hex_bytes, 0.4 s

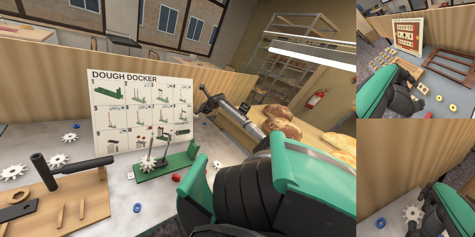R 223 386 721, -38 90 23, 53 0 85, 30, tips 16 16 107, 16 78 108, 6 43 74, -10 40 66, -21 40 59. L -468 144 -38, 1 97 26, 100 0 -5, 17, tips 15 -25 124, 15 -70 126, 6 -43 74, -10 -40 66, -21 -39 59. Base. Head -59 25. Camera 426, 13 54 83, 97 -24 0

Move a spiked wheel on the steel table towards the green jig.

77E84C975800800800B01800800800800800800800800800800800800800800800800800800800800800D33800800800800800800800800800800800800800800800800800800800800
